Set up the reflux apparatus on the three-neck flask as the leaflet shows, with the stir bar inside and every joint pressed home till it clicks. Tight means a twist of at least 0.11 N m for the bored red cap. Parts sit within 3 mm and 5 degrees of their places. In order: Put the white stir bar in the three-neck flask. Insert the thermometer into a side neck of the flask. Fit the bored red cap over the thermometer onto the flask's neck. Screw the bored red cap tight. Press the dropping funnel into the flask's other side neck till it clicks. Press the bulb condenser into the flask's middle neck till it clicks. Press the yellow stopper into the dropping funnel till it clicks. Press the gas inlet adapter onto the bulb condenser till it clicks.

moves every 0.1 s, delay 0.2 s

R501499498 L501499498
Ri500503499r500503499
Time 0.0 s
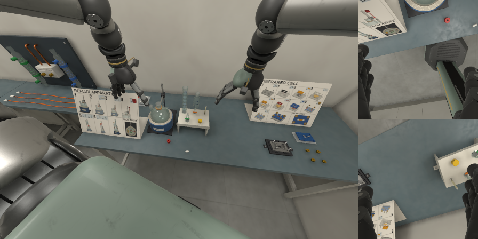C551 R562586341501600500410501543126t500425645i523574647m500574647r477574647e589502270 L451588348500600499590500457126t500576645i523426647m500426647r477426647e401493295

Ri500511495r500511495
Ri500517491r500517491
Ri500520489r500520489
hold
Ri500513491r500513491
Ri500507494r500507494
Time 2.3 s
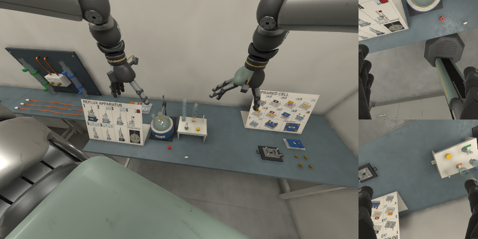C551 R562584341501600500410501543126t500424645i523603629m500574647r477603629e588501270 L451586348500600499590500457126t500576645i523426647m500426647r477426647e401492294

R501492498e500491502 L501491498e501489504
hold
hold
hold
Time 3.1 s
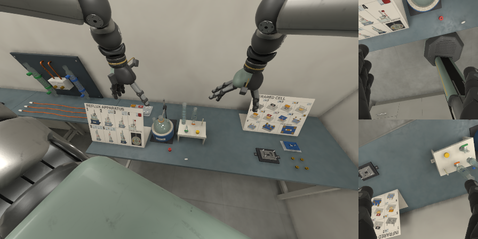C551 R562586341501600500410501543126t500424645i523603629m500574647r477603629e589502270 L451588348500600499590500457126t500576645i523426647m500426647r477426647e401493295

B515525527
B522536538
B526544547
B529551554
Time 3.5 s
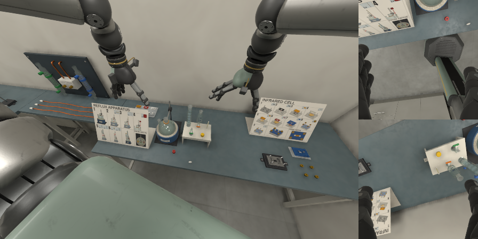C550 R562586342500600501410500543126t500424645i523603629m500574647r477603629e586502274 L451586349499600500590501457126t500576645i523426647m500426647r477426647e399493298

B529552555
B528549553
B524543547
B520536539
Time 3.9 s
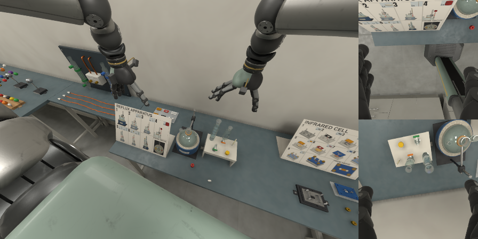C551 R562587341501600500410501543126t500424645i523603629m500574647r477603629e589502269 L451588348500600499590500457126t500576645i523426647m500426647r477426647e401493294

B514524526
B507511514
hold
hold
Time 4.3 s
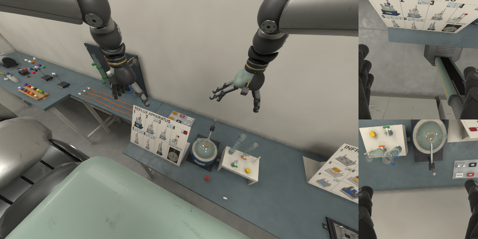C551 R563586340501600500410501543126t500424645i523603629m500574647r477603629e593502267 L452588347500600499590499457126t500576645i523426647m500426647r477426647e404493293

hold
hold
hold
hold
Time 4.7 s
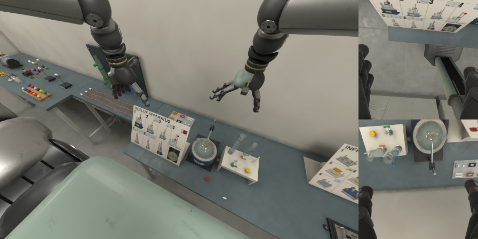C550 R562586341500600501410500543126t500424645i523603629m500574647r477603629e589502271 L451587348499600500590500457126t500576645i523426647m500426647r477426647e400493296

hold
hold
hold
R502500495 L502498496
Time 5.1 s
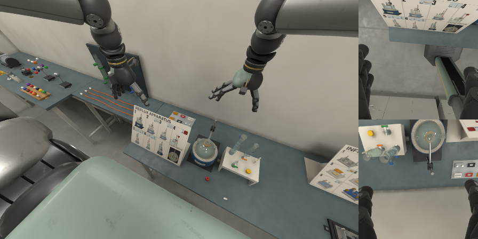C551 R562586341501600500410501543126t500424645i523603629m500574647r477603629e590502270 L451588348500600499590500457126t500576645i523426647m500426647r477426647e402493294

R500504494t500504500m500496500
R499508491500499500500t500507500m500493500
R499514486500498500500t500510500m500490500
R501519481500496500500t500511500m500490500
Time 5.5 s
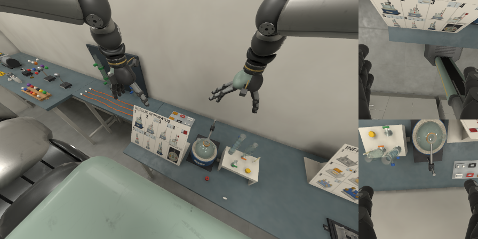C550 R562588340501600500410501543126t500426645i523603629m500572647r477603629e590502270 L451587348500600499590500457126t500576645i523426647m500426647r477426647e401493295

R502525476500493500500t500510500m500489500
R503527473500490500500t500508500m500489500
R502526474500487501500t500506499m500489499
R501523478500486501500t500505499m500489499
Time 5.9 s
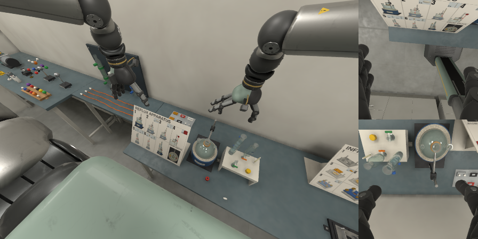C551 R562596333501600500407501537106t500437646i523603629m500561647r477603629e598505268 L451588348500600499590500457126t500576645i523426647m500426647r477426647e401493295

R501523480500486500500t500506499m500489498e510505497
R501522482500486500500t500507500m500489494
R502521482500486500500t500509500m500489490
R502521481501486500500t500509500m500489487
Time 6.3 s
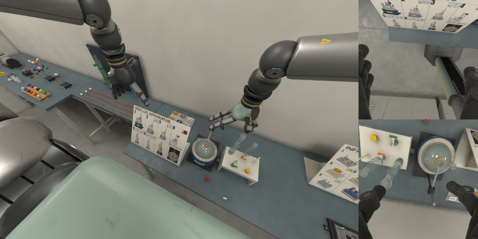C550 R563609323501600500401501515084t500444645i523603629m500546646r477603629e604508266 L451588348500600499590500457126t500576645i523426647m500426647r477426647e401493295

R502522480501486501500t500509497m500489489
R503522481500486501500t500509494m500489494
R503522482500485500500t500509491m500489497
R502522482500486500500t500509488m500493499e503507501
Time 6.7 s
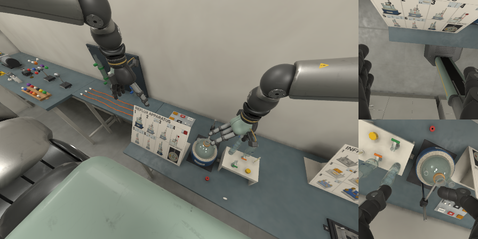C550 R563618315500600501400500493060t500454644i523603629m500531632r477603629e608512265 L451588348500600499590500457126t500576645i523426647m500426647r477426647e401493295

R501522482500486500500t500510488m500494499
R502522482500486500500t500510492m500495500
R502522482500486500500t500508496
R503524482500486500500t500507499
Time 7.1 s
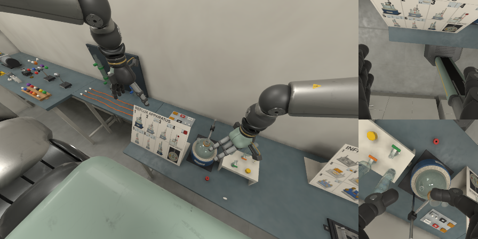C551 R564628308500600500404501471039t500466631i523603629m500522630r477603629e611515265 L451587348500600499590500457126t500576645i523426647m500426647r477426647e401493295

R503523483500486501500t500506500
R503524482500486501500t500507501
R502523482501486500500t500505500e509520502
R503524482500486500500t500504500e511525502
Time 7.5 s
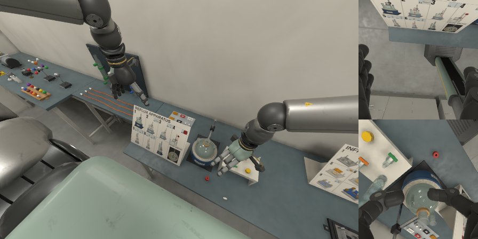C550 R565638301500600500411500453028t500473629i523603629m500519631r477603629e613520266 L451587348500600499590500457126t500576645i523426647m500426647r477426647e401493295

R503524482500486500500t500501499i500499501m500496499r500499501e513530500
R503524483501486500500t500506497i500495504m500488494r500495504e515535497
R503525482500486500500t500502500i500500501m500501500r500500501e516535495
R503524483500486500500m500503501e510528497
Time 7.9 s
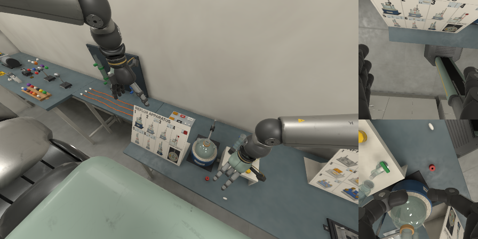C550 R566650293500600500425500434022t500478629i523603629m500518630r477603629e618531267 L451588348500600499590500457126t500576645i523426647m500426647r477426647e401493295

R503524483500486500500e508530496
R502525483500486500500e508528495
R503525483501486500500e507527495
R503526483501486500500e508529491
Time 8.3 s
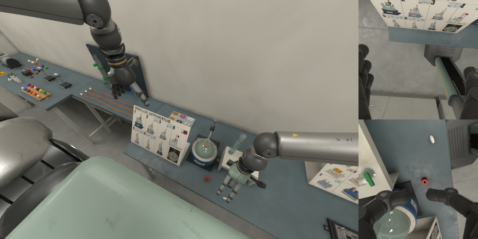C550 R567661287500600500441499419020t500480629i523602630m500518630r477602630e623544265 L451587348500600499590500457126t500576645i523426647m500426647r477426647e401493295

R504529482500486500500e510534488
R504532479500487500500e509537485
R505532480500489500500e506532486
R504533480500491500500e505530486
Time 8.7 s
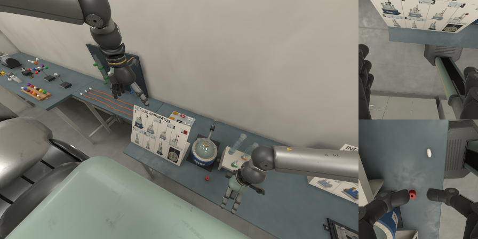C550 R568674279500600500460500408021t500480629i523602629m500518630r477602629e626558261 L451587348500600499590500457126t500576645i523426647m500426647r477426647e401493295

R503529483501495500500e505528484
R503524487501498500500e504522486
R502520492
R501517495
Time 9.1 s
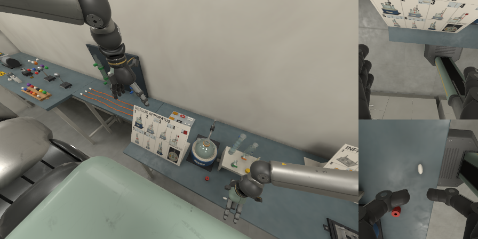C550 R570688272500600500471500404021t500480629i523602629m500518630r477602629e629572255 L451588348500600499590500457126t500576645i523426647m500426647r477426647e401493295

R500514498
R500511499e499511495
R500506499e500509495
hold
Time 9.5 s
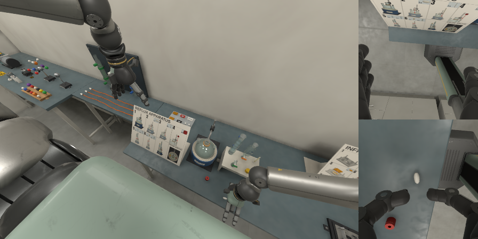C550 R570695270500600500471500404021t500480629i523602629m500518630r477602629e628578252 L451588349500600499590500457126t500576645i523426647m500426647r477426647e401493295

hold
R500499500
R500500500
R500502500500499500500
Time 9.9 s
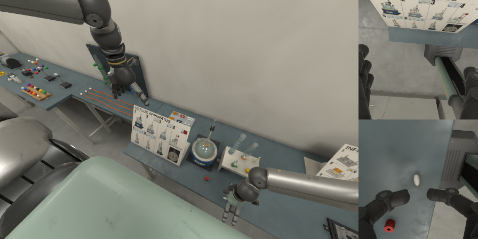C550 R570696270500600500471500404021t500480629i523602629m500518630r477602629e628580251 L451587349500600499590500457126t500576645i523426647m500426647r477426647e401493295

R500504499
R500505499
R499505499
R499505499
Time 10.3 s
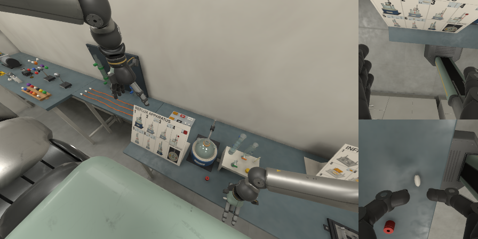C550 R570697271500600500472500404021t500480629i523602629m500518630r477602629e628580251 L451587349500600499590500457126t500576645i523426647m500426647r477426647e401493295

R499505499
R500505500
R500505500
R499505499
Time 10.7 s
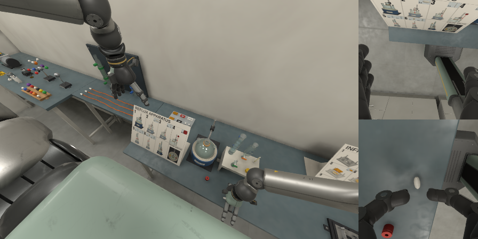C550 R570699271500600500472500404021t500480629i523602629m500518630r477602629e627582252 L451587349500600499590500457126t500576645i523426647m500426647r477426647e401493295

R499505499
R500505499
R500505499
R500505499
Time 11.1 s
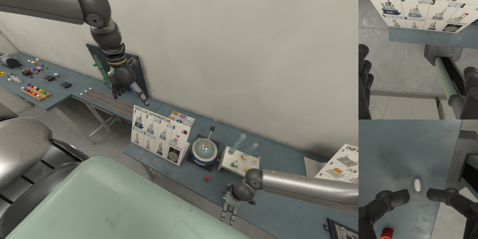C550 R570702271500600500472500404021t500480629i523602629m500518630r477602629e626584252 L451587349500600499590500457126t500576645i523426647m500426647r477426647e401493295

R500505500500499500500
R500505499
R500505499
R500505499
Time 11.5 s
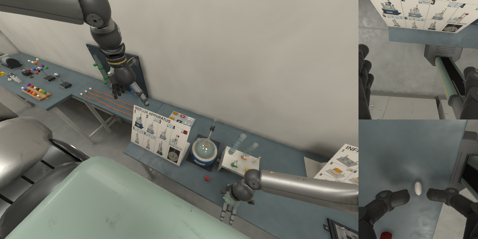C550 R570705271500600500473500404021t500480629i523602629m500518630r477602629e626585252 L451587349500600499590500457126t500576645i523426647m500426647r477426647e401493295

R500504499
R500504499
R500505499e500505496
R500505499e500508493
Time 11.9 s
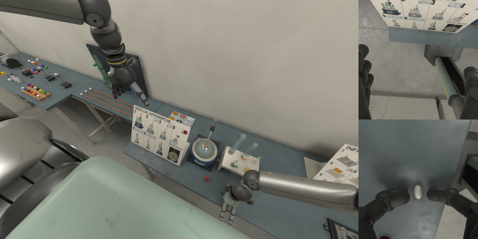C550 R570707271500600500473500404021t500480629i523602629m500518630r477602629e625587252 L451587349500600499590500457126t500576645i523426647m500426647r477426647e401493295

R500505498e500508493
R501505499e500506496
R500499499t500499501e500498502
hold
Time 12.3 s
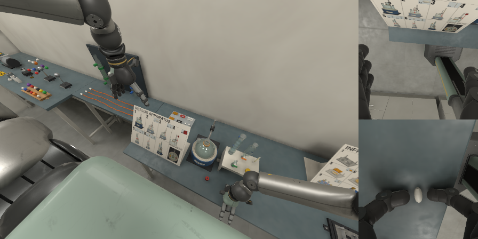C550 R570709271500600500473500404021t500480628i523602629m500519630r477602629e625590250 L451588349500600499590500457126t500576645i523426647m500426647r477426647e401493296

hold
hold
hold
hold
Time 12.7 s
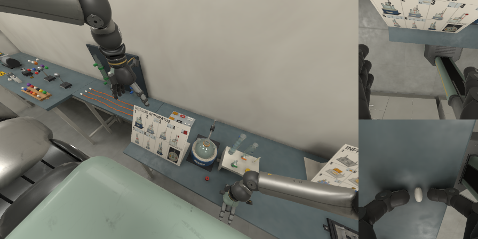C550 R569709271500600500473500404021t500480629i523602629m500519630r477602629e625589250 L451588349500600499590500457126t500576645i523426647m500426647r477426647e401493295

Rt500503500m500497500
Rt500505500m500495500
hold
Rt500504500m500495500
